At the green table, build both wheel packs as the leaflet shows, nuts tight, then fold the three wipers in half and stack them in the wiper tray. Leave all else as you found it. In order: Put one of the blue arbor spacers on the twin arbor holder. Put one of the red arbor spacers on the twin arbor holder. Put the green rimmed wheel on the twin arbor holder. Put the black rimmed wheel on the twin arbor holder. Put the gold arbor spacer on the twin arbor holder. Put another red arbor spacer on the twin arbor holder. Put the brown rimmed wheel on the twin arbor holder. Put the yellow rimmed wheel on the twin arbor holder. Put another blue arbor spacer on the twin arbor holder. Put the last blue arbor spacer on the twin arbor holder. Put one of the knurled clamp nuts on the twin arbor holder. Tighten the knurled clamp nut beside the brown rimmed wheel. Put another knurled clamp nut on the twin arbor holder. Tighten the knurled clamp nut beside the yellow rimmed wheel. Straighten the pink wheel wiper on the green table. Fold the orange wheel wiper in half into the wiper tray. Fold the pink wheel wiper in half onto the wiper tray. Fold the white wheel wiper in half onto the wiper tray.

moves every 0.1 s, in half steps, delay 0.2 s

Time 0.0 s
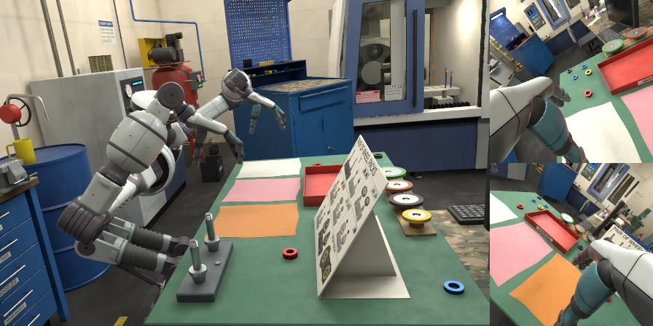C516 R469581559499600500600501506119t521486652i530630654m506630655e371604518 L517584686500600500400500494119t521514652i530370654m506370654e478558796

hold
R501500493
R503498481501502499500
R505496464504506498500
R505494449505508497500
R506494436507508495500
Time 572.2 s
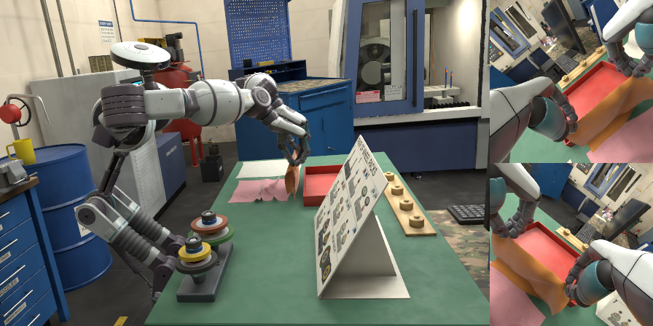C516 R535597586499600500600501499000t522551651i529570653m506568653e417526517 L542595633500600500406500534000t522446651i530430655m506433652e500545757

R535510494 L534512495e502510491
R535510494 L534512495e502506489
R532510494 L534510495
R532514494 L534514495
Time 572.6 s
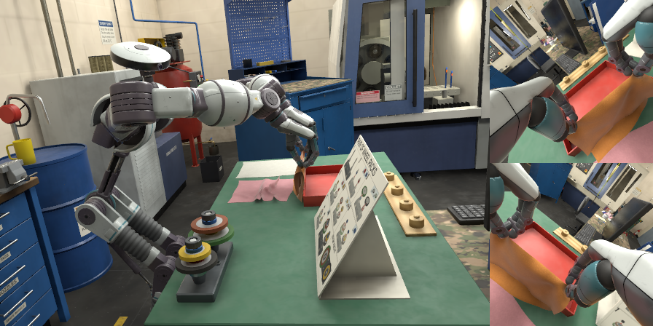C516 R542599585499600500600501499000t522551651i529570653m506568653e422525520 L550597632500600500406500534000t522446651i530430655m506433652e501547755

R532516494 L532516497
R532516494 L532516497
R531518495 L532516497
R531518495 L531518495
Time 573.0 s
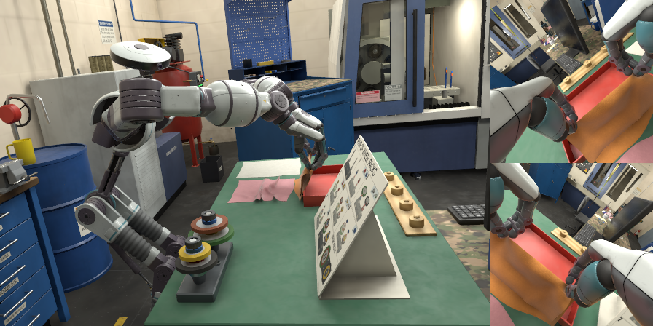C516 R549602584499600500600501499000t522551651i529570653m506568653e427524522 L556600631500600500406500534000t522446651i530430655m506433652e501548753

R531518495 L531518495
R529520494 L529520494e501506490
R529522494 L528522496
R530520497 L530522497
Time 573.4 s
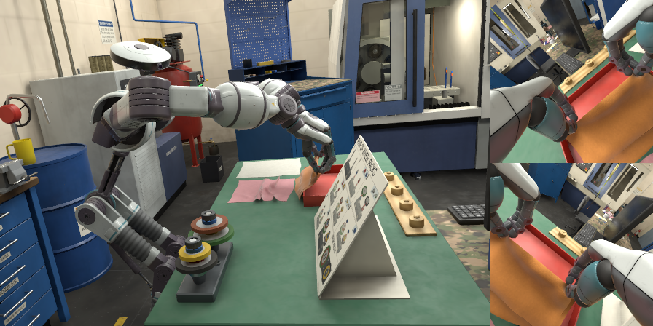C516 R555606583499600500600501499000t522551651i529570653m506568653e433524525 L563603630500600500406500534000t522446651i530430655m506433652e502551750

R528522496 L528522496
R528524496 L528522496
R527524497 L527524497
R525524496e517514507 L525526496
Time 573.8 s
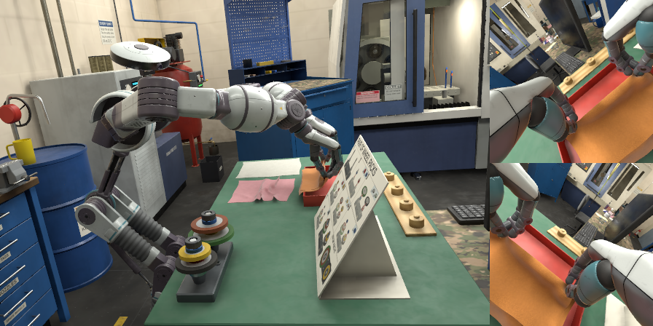C516 R561610582499600500600501499000t522551651i529570653m506568653e438525528 L569608629500600500406500534000t522446651i530430655m506433652e502553747

R525526496 L525526496
R525526496 L525526496
R525526496 L527526497
R525524496 L527524497
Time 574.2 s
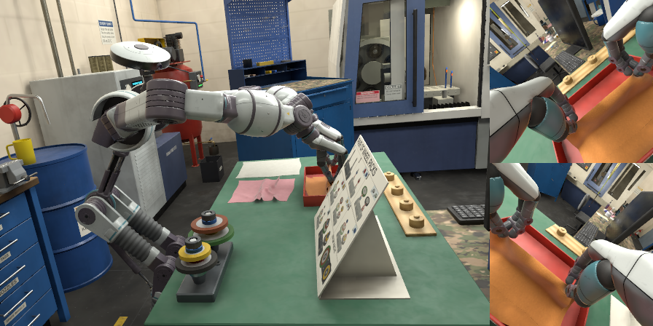C516 R567616581499600500600501499000t522551651i529570653m506568653e442527530 L574613628500600500406500534000t522446651i530430655m506433652e502556744

R527524497 L524524497e502508483
R525524496 L524524497e502506483
R524522494 L524522497
R521520497 L521518497
